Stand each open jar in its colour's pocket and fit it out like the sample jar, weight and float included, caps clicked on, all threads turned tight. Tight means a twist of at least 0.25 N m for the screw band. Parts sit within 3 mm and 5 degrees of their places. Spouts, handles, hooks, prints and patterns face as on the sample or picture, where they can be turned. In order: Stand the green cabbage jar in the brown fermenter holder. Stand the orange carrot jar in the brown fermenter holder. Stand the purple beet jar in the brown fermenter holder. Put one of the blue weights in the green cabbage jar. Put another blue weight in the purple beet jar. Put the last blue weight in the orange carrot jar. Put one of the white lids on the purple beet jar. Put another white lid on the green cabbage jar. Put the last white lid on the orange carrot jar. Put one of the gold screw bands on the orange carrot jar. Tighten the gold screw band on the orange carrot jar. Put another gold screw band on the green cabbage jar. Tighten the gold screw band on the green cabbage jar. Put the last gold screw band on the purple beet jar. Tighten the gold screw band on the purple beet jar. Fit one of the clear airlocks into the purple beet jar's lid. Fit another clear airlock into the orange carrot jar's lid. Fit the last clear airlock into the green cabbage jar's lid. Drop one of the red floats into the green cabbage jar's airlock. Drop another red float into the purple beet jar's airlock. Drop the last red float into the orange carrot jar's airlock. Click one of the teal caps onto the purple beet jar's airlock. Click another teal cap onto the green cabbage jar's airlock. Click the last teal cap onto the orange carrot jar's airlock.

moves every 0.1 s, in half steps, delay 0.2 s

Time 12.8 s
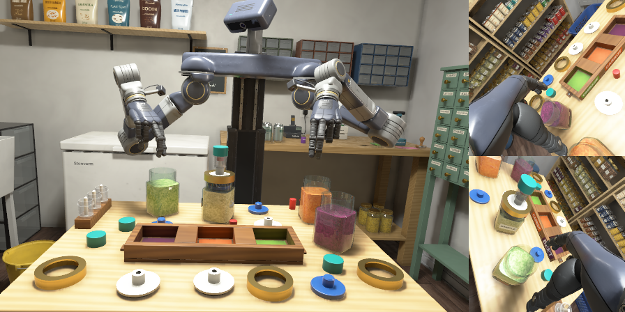C511 R449545479500600500577500436096t515488623i523606624m506606625r490540566l479539560e411546545 L562537463500600499533501594096t515512623i523394624m506394625r490460566l478461560e631525514

R525526506500468498500e507506495 L527550563500516500500
R516520502500472498500 L521542550500512500500
R506510501500484500500 L515534535500510498500
L509524522
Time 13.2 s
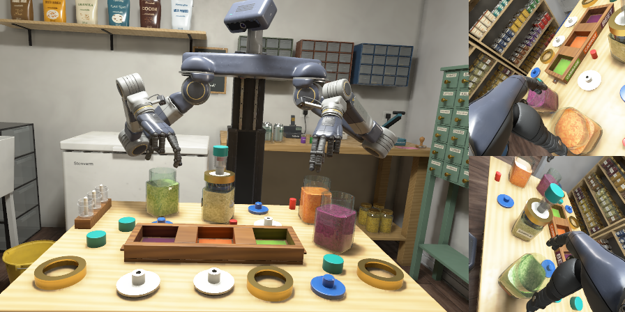C511 R454550479500600500588500453096t515488623i523606624m506606625r490540566l479539560e412547545 L568547475500600499542501591096t515512623i523394624m506394625r490460566l478461560e635537535

L504512511502502500500
hold
R500500502 L502500502
hold
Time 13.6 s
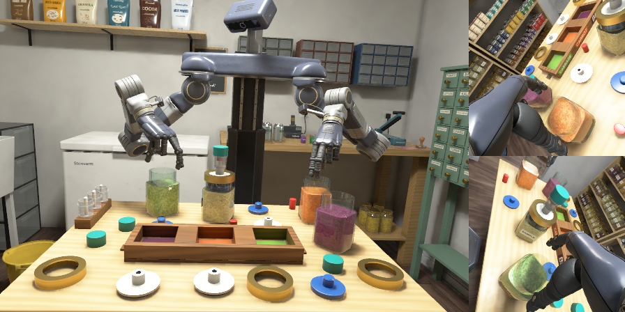C511 R454550479500600500589500455096t515488623i523606624m506606625r490540566l479539560e412547544 L569550477500600500545500589096t515512623i523394624m506394625r490460566l478461560e634540541

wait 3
L500500500
R498498502
hold
R500500502
Rt500501500i500498501m500499500
